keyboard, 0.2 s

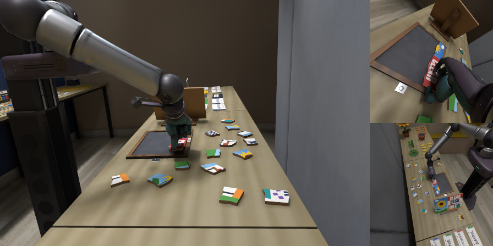R -51 297 763, 0 100 0, 11 0 99, 29, tips 16 17 108, 16 77 108, 6 44 63, -11 43 56, -22 41 51. Base. Camera 319, -2 27 96, 100 7 0

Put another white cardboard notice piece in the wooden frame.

> f6 w2 j2 x15
